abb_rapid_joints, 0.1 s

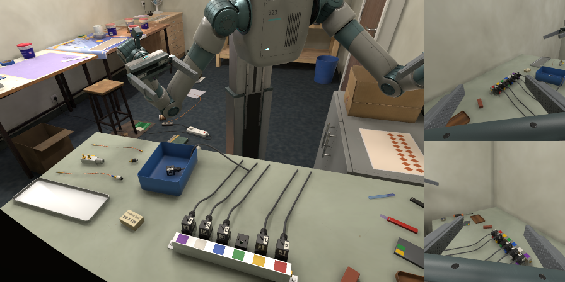R joints -16 28 78 136 -78 83 -15, 355 -504 1218, 93 34 -18, 31 -94 -14, 128. L joints 46 23 -16 98 -84 76 -37, 664 58 1234, 16 -96 -22, -99 -16 2, 128. Torso joints 817. Camera 1006 -635 1487, -77 27 -58, 36 93 -4
T_ROB_R: MoveAbsJ [-16.1,27.8,78.1,135.8,-78.0,82.5,-14.9], vmax, fine, tool0;
T_ROB_R: g_MoveTo 128.0;
T_ROB_L: MoveAbsJ [45.7,22.9,-15.8,97.9,-84.3,76.1,-36.8], vmax, fine, tool0;
T_ROB_L: g_MoveTo 128.0;
Set_torso [816.8];

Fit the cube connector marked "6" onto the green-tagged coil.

T_ROB_R: MoveAbsJ [-16.2,25.0,77.1,135.0,-78.8,82.9,-18.3], vmax, fine, tool0;
T_ROB_L: MoveAbsJ [45.7,23.0,-15.9,98.0,-84.3,76.1,-36.8], vmax, fine, tool0;
Set_torso [836.5];
